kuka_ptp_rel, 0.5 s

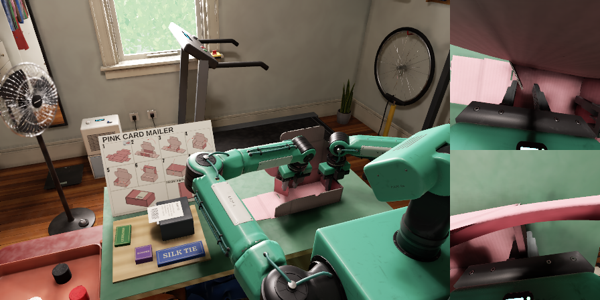R joints 88 44 -92 101 -92 87 -124, 594 -212 15, 1 0 -100, 3 -100 0, 9. L joints 98 13 -99 93 81 -79 83, 611 -40 57, 27 -1 -96, 3 -100 2, 34. Torso joints 576. Base. Camera -248 456 844, 81 -23 -54, -28 -96 -2

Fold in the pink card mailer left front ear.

R: PTP_REL {A1 -0.05, A2 0.00, A3 -0.01, A4 -0.11, A5 0.00, A6 -0.05, A7 -0.11}
R: GRIP(7.3)
L: PTP_REL {A1 1.15, A2 11.41, A3 3.07, A4 14.33, A5 12.94, A6 -5.61, A7 1.07}
L: GRIP(0.0)
